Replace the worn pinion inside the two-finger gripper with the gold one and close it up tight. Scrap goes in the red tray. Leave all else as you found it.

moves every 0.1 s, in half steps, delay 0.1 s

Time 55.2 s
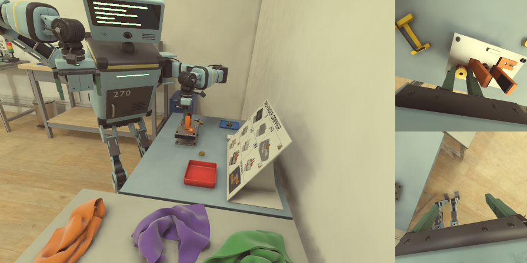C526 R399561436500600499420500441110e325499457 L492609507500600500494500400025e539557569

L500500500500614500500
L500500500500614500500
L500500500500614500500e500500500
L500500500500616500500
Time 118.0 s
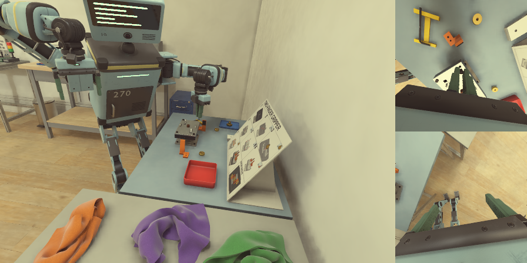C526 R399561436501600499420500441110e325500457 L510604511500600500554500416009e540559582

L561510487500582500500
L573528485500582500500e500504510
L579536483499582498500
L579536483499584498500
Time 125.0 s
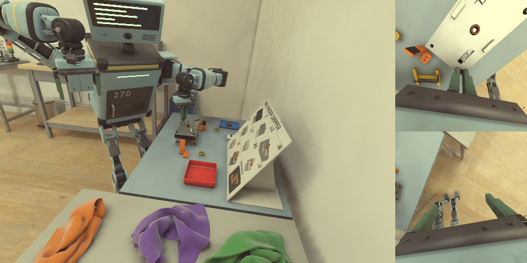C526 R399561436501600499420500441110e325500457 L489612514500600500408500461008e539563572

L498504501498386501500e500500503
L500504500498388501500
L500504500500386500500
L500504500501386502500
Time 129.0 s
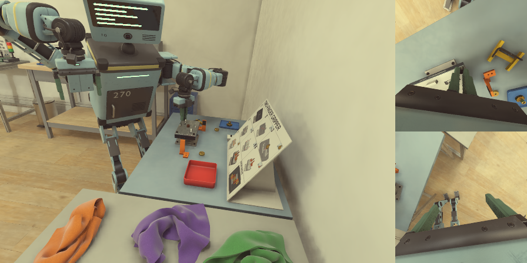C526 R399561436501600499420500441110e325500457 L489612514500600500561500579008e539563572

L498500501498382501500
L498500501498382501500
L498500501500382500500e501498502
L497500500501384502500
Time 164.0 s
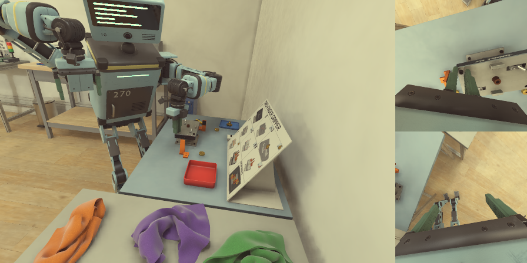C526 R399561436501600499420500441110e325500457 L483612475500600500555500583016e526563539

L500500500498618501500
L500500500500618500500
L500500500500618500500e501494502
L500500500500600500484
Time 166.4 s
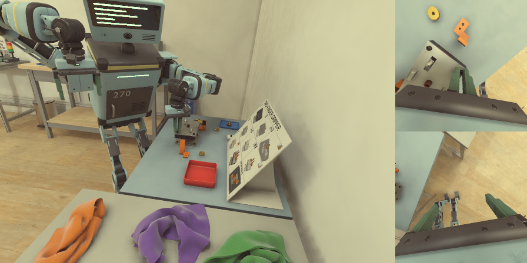C526 R399561436501600499420500441110e325500457 L483612475500600500410500457008e526566539

L500500500500382500500e500502500
L500500500500384500500
L500500500500382500500
L500500500500382500500
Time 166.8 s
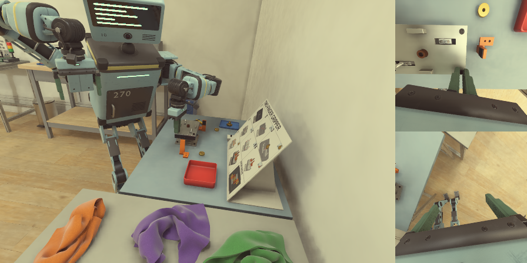C526 R399561436501600499420500441110e325500457 L483612475500600500477500403008e526568539

L500500500500384500500
L500500500500400500510e497502497
L500500500500480500508
L500500500500568500500
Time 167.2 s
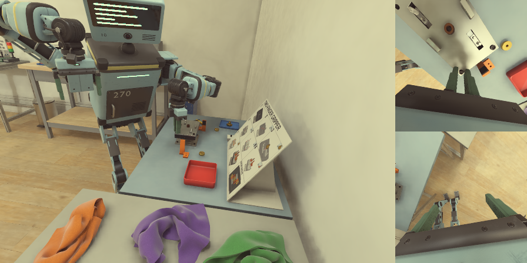C526 R399561436501600499420500441110e325500457 L483612475500600500549500413018e525570539

L500500500500610500500
L500500500500616500500e503490503
L500502500500618500500
L500502500500618500500
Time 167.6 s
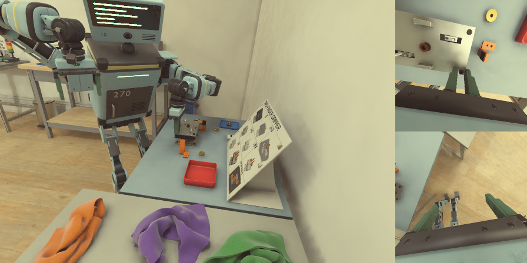C526 R399561436501600499420500440110e325500457 L483612475500600500472500404016e526569539

L500502500500618500500e502490499
L500498500500616500500
L500498500500616500500
L500500500500618500500
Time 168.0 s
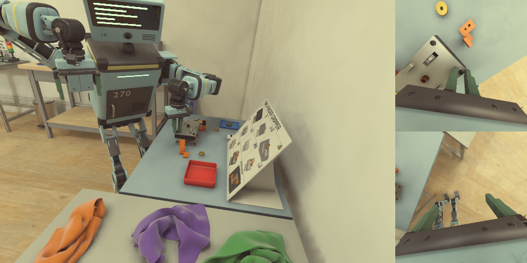C526 R399561436500600499420500441110e325500457 L483612475500600500408500461016e526567539

L500500500500618500500e500488497
L500500500500618500500
L500500500500618500500
L500500500500616500500
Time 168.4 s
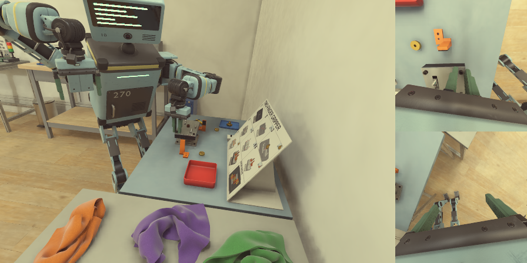C526 R399561436500600499420500441110e325500457 L483612475500600500407500537016e526565539

L500500500499618498500e500490500
L500500500499618498500
L500500500500618500500
L500502500500618500500
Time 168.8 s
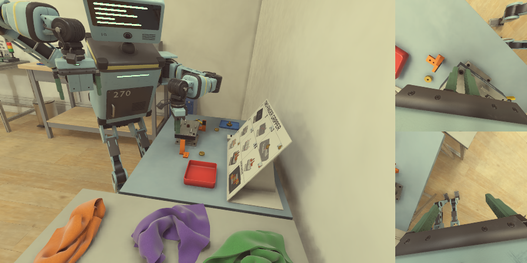C526 R399561436501600499420500441110e325500457 L483612475500600500481500598016e526564539

L500500500500618500500e500490497
L500500500500618500500
L500500500500616500500
L500500500500618500500
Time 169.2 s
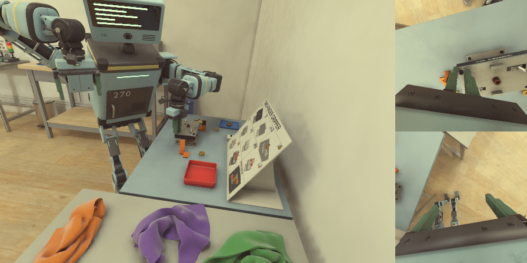C526 R399561436501600499420500441110e325500457 L483612475500600500564500577016e527563539

L500500500500618500500e500492500
L500500500500618500500
L500500500500618500500
L500502500500610500500
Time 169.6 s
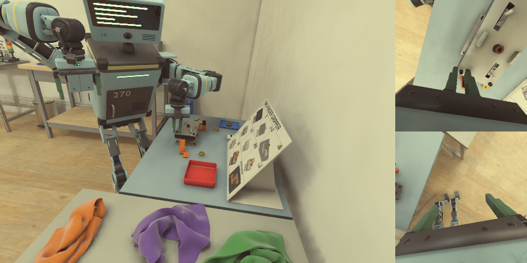C526 R399561436501600499420500441110e325500457 L483612475500600500600500499016e527562539

L500500500500570500500e500494500
hold
hold
hold
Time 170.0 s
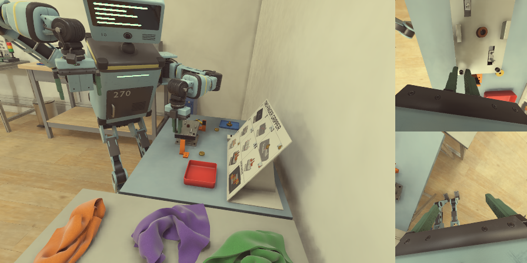C526 R399561436501600499420500441110e325500457 L483613475500600500591500459016e527561539

L500498500500450500484
L500498500500402500500
L500500500500384500500e500502500
L500502500500384500500
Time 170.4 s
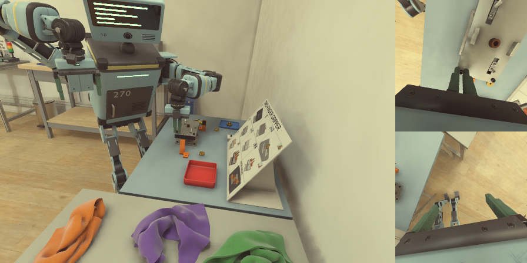C526 R399561436500600499420500441110e325500457 L483612475500600500600500505009e527562539

L500502500500382500500
L500502500500382500500e500502500
L500502500500382500500
L500502500500382500500
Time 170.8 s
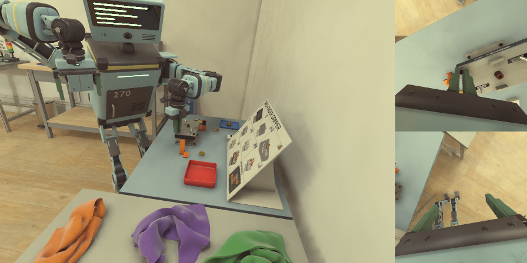C526 R399561436501600499420500441110e325500457 L483612475500600500568500573009e527563539

L500502500500384500500
L500502500500384500500e499502498
L500502500500382500500
L500502500500382500500
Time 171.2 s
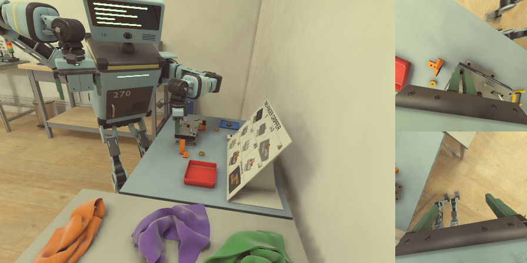C526 R399561436501600499420500441110e325500457 L483612475500600500487500599009e527564539

L500502500500382500500
L500502500500382500500e499504498
L500502500500382500500
L500502500500382500500
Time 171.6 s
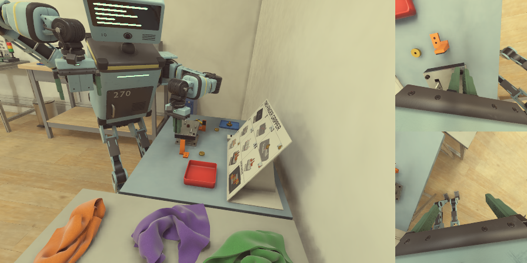C526 R399561436500600499420500441110e325500457 L483612475500600500410500543009e526565539

L500502500500382500500
L500502500500382500500e500502500
L500502500500384500500
L500502500500382500500
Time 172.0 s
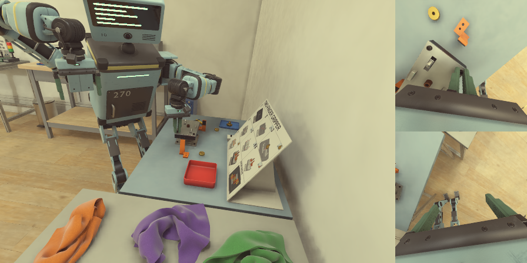C526 R399561436501600499420500441110e325500457 L483612475500600500410500457009e526566539

L500502500500382500500
L500502500500382500500e500508503
L500502500500382500500
L500502500500384500500
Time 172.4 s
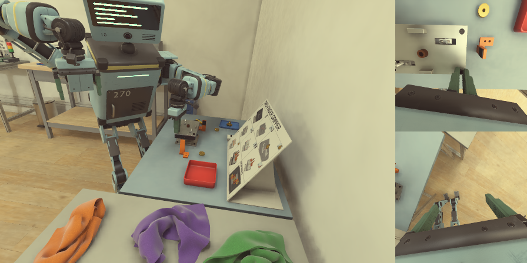C526 R399561436501600499420500441110e325500457 L483612475500600500466500406009e526568539

L500502500500382500500e500508500
L500502500500398500510
L500502500500480500507
L500500500500568500500
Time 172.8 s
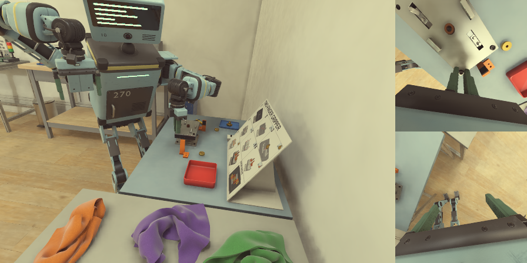C526 R399561436500600499420500441110e325500457 L483612475500600501549501413017e525570539

L500498500500610500500e503490503
L500500500498618501500
L500500500500618500500
L500502500500618500500e503490500
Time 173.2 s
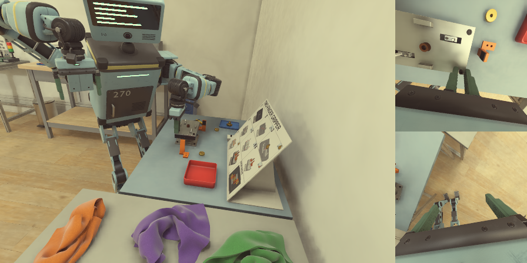C526 R399561436501600499420500441110e325500457 L483612475500600500472500404016e526568539

L499500498500618500500
L500500500500616500500
L500500500500616500500e503492503
L502500499500618500500
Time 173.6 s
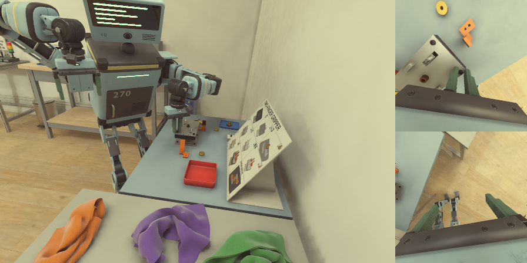C526 R399561436501600499420500441110e325500457 L483612475500600500408500461016e526567539

L500500500500618500500
L500500500500618500500e500490497
L500500500500620500500
L500498500500618500500
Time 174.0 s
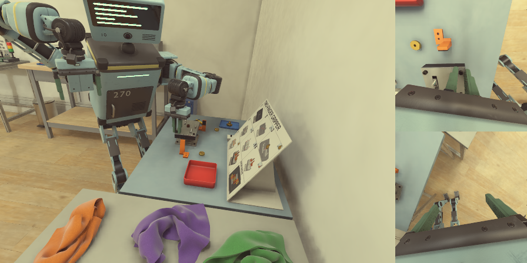C526 R399561436500600499420500441110e325500457 L483612475500600500412500547016e526565539

L500500500500618500500
L500500500500618500500e500492500
L500500500500616500500
L500500500499616498500
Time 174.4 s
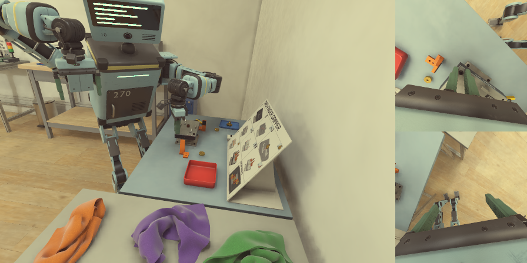C526 R399561436501600499420500441110e325500457 L483612475500600500481500598016e526564539

L500502500500618500500e503496503
L500500500500618500500
L500500500500616500500
L500500500500618500500e503494503
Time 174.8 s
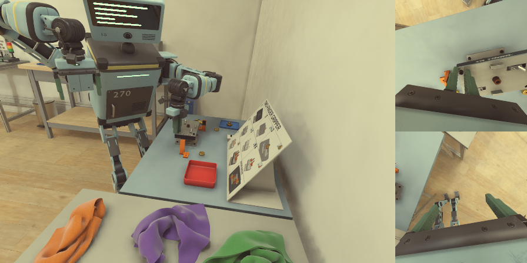C526 R399561436501600499420500441110e325500457 L483612475500600500555500584016e526563539

L500500500500618500500
L500500500500618500500
L500500500500618500500e503496503
L500500500500602500484
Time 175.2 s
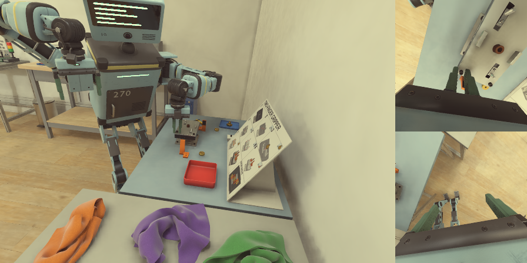C526 R399561436501600499420500441110e325500457 L483613475500600500600500499016e526562539

L500500500500518500500
L500500500500430500500e500500500
L500500500500390500500
L500500500500382500500
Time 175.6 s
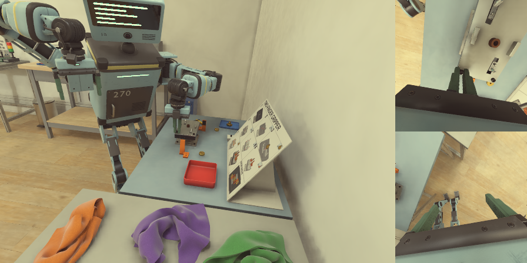C526 R399561436500600499420500441110e325500457 L483612475500600500600500504009e527562539

L500500500500382500500e500502500
L500500500500384500500
L500500500500382500500
L500500500500382500500e500504500
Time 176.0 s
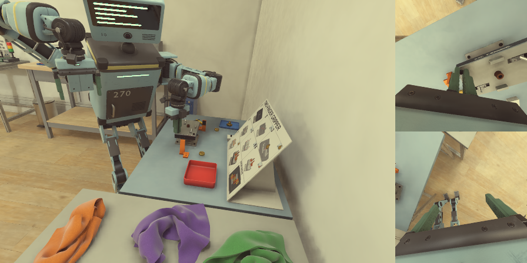C526 R399561436501600499420500441110e325500457 L483612475500600500560500580009e527563539

L500500500500384500500
L499500498500382500500
L499500498500382500500e500502500
L499500498500382500500
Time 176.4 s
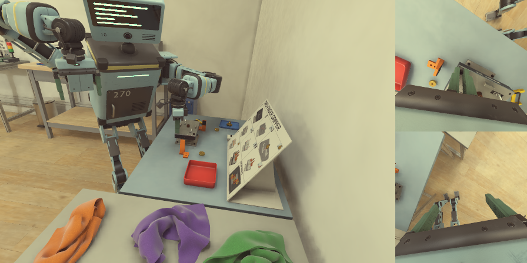C526 R399561436501600499420500440110e325500457 L483612475500600500476500597009e526564539

L499500498500382500500
L499500498500382500500
L499500498500384500500e500504500
L499500498500384500500
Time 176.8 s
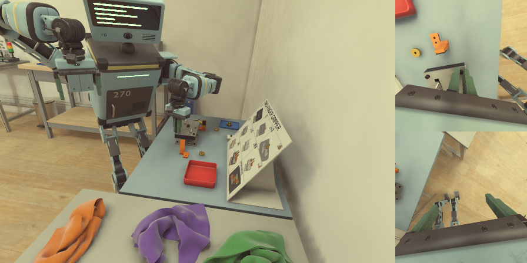C526 R399561436501600499420500441110e325500457 L483612475500600501414500552009e526565539

L499500498499382498500
L499500498499382498500e500506503
L499500498498384501500
L499500498498382501500
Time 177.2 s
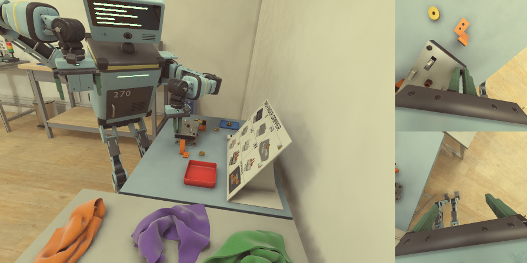C526 R399561436501600499420500441110e325500457 L483612475500600500406500467009e526566539

L500500500500382500500e500504500
L500500500500384500500
L500500500500382500500
L500500500500382500500
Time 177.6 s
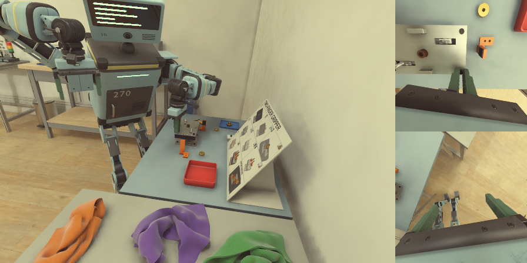C526 R399561436500600499420500441110e325500457 L483612475500600500477500403009e526568539

L500502500500382500500e500506500
L500500500500392500500
L500494500500432500500
L500490500
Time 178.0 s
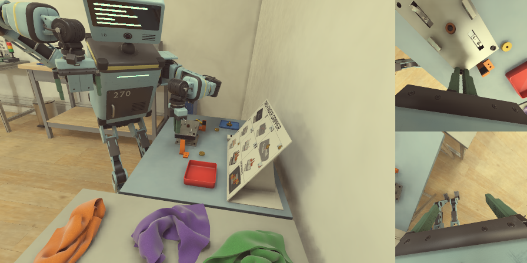C526 R399561436501600499420500441110e325500457 L483612475500600500555501416009e525570539

hold
L500498500500500500500
hold
hold
L503474500500514500500
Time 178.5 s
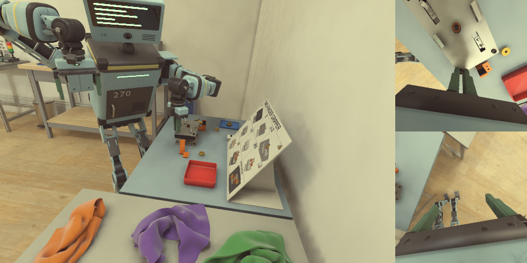C526 R399561436501600499420500441110e325500457 L483611475500600500558500419009e525569539

L511450504500530500500e508454504
L541452513500548500500e524446530
L573472524500564500500e533466551
L591492530500566500500
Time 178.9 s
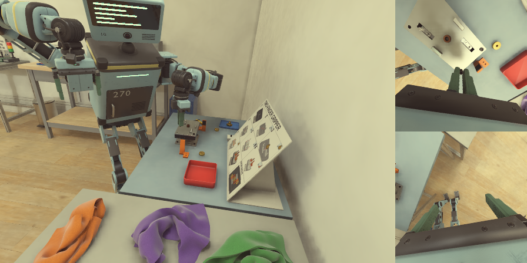C526 R399561436501600499420500441110e325500457 L489602477500600500534500406009e528562541

L598506532500562500500
L599510531500560500500
L598510532502562499500
L598508532500562497500
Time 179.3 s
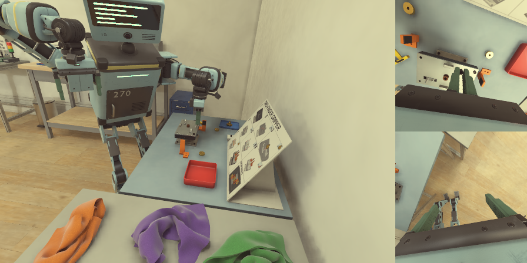C526 R399561436501600499420500441110e325500457 L510603484499600500487500401009e535561555

L599510531499560498500e517496553
L599510531500560500500e513494548
L596508530500560500500e510496541
L598510532500562500500e507498538
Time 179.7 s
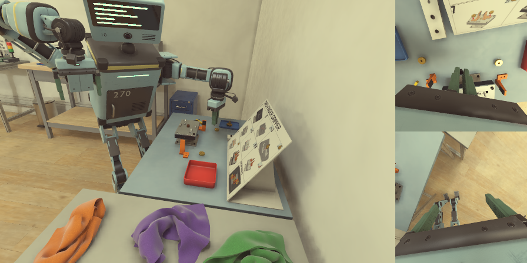C526 R399561436501600499420500441110e325500457 L532605491500600500445500417009e538561566

L598512532502560499500
L598510532499560498500
L598510529499562498500
L598510524499562498500
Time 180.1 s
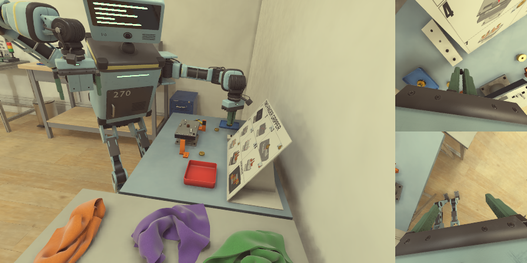C526 R399561436501600499420500441110e325500457 L551607497499600500417499445009e539561573

L594514515500562497500
L569534496500564497500
L542556482502562499500
L520562484502550499500
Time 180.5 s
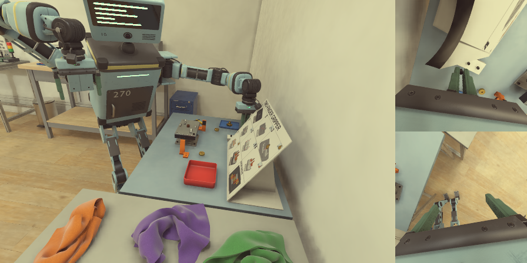C526 R399561436501600499420500441110e325500457 L571613500500600500400500494009e539562571

L507550492499534498500
L499528498499518498500
L497510500
hold
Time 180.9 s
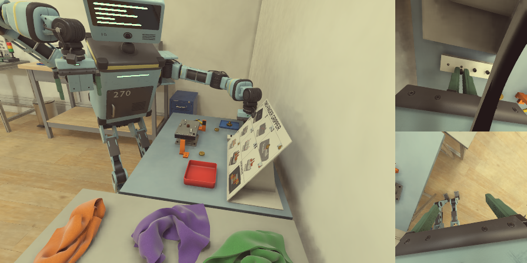C526 R399561436500600499420500440110e325500457 L572622498500600500401500516009e538566568

hold
L502512499
L502524499
L499526498
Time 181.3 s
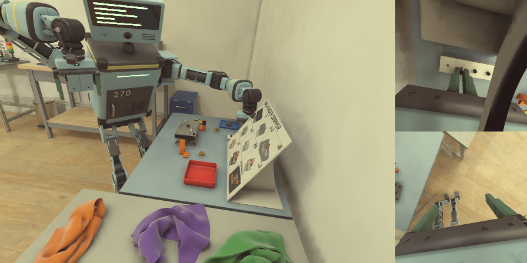C526 R399561436501600499420500441110e325500457 L572623498500600500401500516009e538567568

L499520498
hold
hold
hold
L500502500500500500510
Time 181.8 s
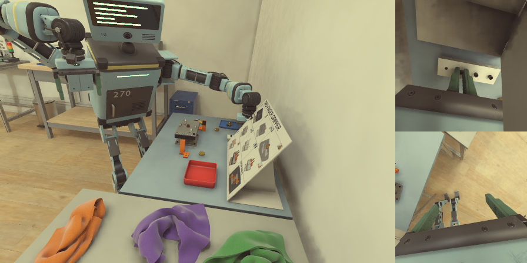C526 R399561436501600499420500441110e325500457 L572627498500600500401500516009e538569567

L500502500500500500508
L500502500
hold
L500484500
